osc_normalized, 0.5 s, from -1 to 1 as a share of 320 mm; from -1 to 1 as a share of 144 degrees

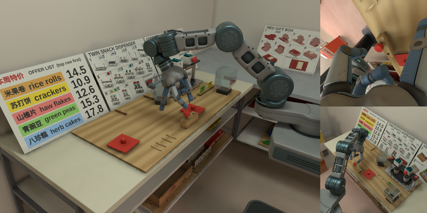R 501 221 134, -55 -16 -82, 26 -96 1, 55, tips 0 -37 157, 126 0 136, 0 37 158, 23 0 99. Base. Camera 11 1082 607, 53 -72 -45, -80 -60 2

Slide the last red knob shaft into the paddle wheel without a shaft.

[-0.003, 0.013, -0.018, -0.002, 0.001, 0.003, 0.31, 0.000, 0.000, 0.000, 0.000, 0.000, 0.000, 0.000, 0.000, 0.000, 0.000, 0.000, 0.000, 0.000, 0.000, 0.000]
